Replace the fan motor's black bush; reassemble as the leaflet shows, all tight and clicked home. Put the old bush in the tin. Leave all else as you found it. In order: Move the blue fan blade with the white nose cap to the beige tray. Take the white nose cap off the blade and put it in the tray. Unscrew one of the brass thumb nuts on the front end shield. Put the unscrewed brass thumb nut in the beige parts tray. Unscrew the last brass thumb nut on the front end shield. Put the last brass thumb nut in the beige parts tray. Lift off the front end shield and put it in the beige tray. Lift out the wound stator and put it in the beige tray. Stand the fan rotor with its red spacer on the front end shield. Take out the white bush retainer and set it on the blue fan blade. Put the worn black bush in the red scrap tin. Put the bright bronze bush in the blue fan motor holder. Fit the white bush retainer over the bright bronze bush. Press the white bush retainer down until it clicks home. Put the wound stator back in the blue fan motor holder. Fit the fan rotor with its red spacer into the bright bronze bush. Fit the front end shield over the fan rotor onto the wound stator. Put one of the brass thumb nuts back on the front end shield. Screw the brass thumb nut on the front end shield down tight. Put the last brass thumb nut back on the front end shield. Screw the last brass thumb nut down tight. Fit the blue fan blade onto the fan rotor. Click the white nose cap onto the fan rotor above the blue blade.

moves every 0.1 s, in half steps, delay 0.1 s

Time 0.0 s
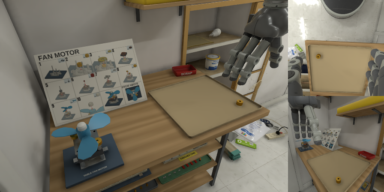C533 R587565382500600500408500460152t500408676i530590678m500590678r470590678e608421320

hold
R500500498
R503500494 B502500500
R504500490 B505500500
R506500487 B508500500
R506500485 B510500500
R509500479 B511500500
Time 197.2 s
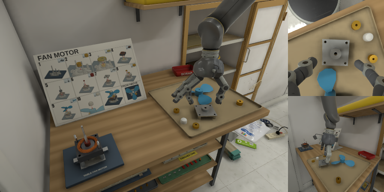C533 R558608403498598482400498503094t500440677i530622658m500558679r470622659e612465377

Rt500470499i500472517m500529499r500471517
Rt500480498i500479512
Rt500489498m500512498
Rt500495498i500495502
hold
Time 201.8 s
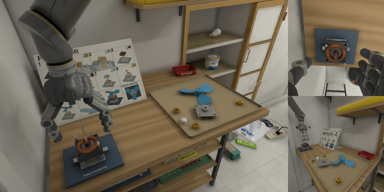C533 R451591347500600500591500541109t500431675i530563678m500564678r470563678e526468318

R500558500t500504500i500495500m500495500r500495500
R500552500t500505500i500495500m500495500r500495500
R502546500t500505500i500495500m500495500r500495500
R502534500t500505500i500495500m500495500r500495500
R500520502t500505500i500495500m500495500r500495500
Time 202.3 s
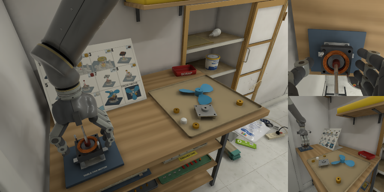C533 R451606347500600500591500541097t500436675i530556678m500556678r470556678e523477319

R500510500t500505500i500495500m500495500r500495500
Rt500505500i500495500m500495500r500495500
Rt500505500i500495500m500495500r500495500
Rt500505500i500495500m500495500r500495500
Rt500505500i500495500m500495500r500495500
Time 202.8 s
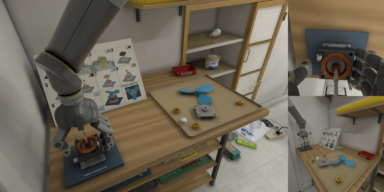C533 R451608347500600500591500541083t500443675i530549678m500550678r470549678e523478319

Rt500505500i500495500m500495500r500495500
Rt500506500i500499500m500495500r500500501
Rt500505500i500501500m500501500r500501500
Rt500505500i500501500m500501500r500501500
Rt500500501m500499500
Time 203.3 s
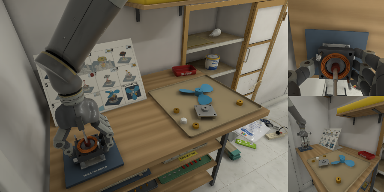C533 R451608347500600500591500541074t500449675i530547678m500547678r470547678e523478319

Rt500510499i500493499m500492499r500494499
Rt500521497i500487498m500486498r500487498
Rt500530493i500482497m500482497r500483497
hold
Rt500530493i500482498m500481497r500483498
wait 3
R500498500
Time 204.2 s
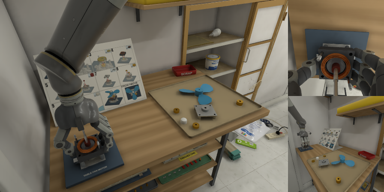C533 R451608347500600500591500541070t500452675i530545678m500545678r470545678e523478318

R500496500
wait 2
R500490500
R500482500
R500470500
R500456500
R500432500
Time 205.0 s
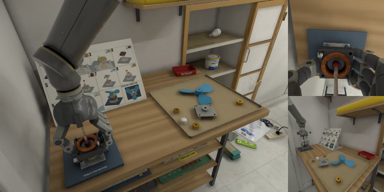C533 R451603347500600500591500541070t500452675i530545678m500545678r470545678e524474318

R500416500
R500412500e519448497
R500416498e518454499
R500428500
R504442503
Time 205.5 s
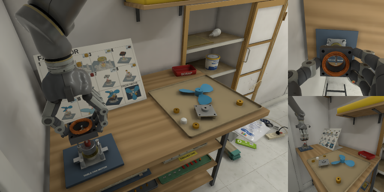C533 R450582347500600500591500541070t500452675i530545678m500545678r470545678e529461317

R514462512500504498500
R528476527500508500500
R546490544500512500500
R560498558500516500500
R568504568500518500500
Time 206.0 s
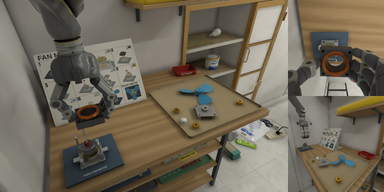C533 R460578356500600500594500533070t500452675i530545678m500545678r470545678e534454320

R573508573500520500500
R575514573500520500500
R575516573500520500500
R575518573500520498500
R575518573500522498500e525500545
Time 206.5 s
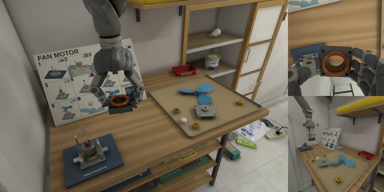C533 R480583376500600500599500514070t500452675i530545678m500545678r470545678e541451329

R575522573500522500500
R575524573500520500500
R572524570500520500500
R572526570500520500500
R572528570500520500500
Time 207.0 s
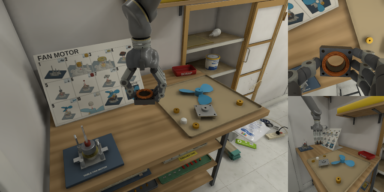C533 R501591396500600500600500494070t500452675i530545678m500545678r470545678e548454342

R572530570500520500500
R572532568500520500500
R570536568502520500500
R565540563502520500500
R558542556500518500500
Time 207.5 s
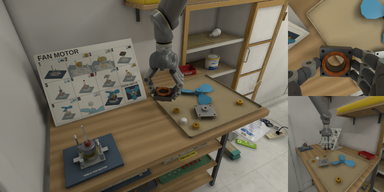C533 R520602415500600500597500475070t500452675i530545678m500545678r470545678e554463354

R546540544500516500500
R533540532502512500500e515536531
R518536517502508500500
R509528508
R502518500502502500500
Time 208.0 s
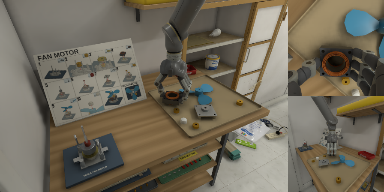C533 R528614423500600499594499465070t500452675i530545678m500545678r470545678e557473362

R502512500
R502514500
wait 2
R502518500t500516498i500491499m500491499r500491499
Rt500501500i500499500m500499500r500499500
R502514500t500498500i500501500m500501500r500501500
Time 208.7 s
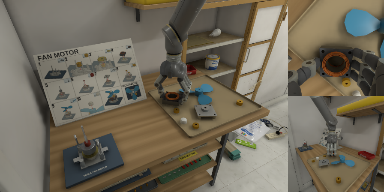C533 R528614423501600501594500465071t500452675i530546678m500546678r470546678e556473361

R502510500t500497500i500502500m500502500r500503500
R500494498t500497500i500504500m500504500r500504500
R500480498t500493500i500508500m500508500r500508500
R500470498t500493500i500507500m500507500r500506500
R500468500t500495500
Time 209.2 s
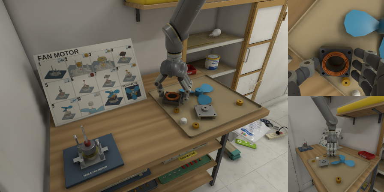C533 R528611423500600500594500465084t500445675i530553678m500553678r470553678e557471361

R500476500t500498500
R500486498
R500494498
hold
hold
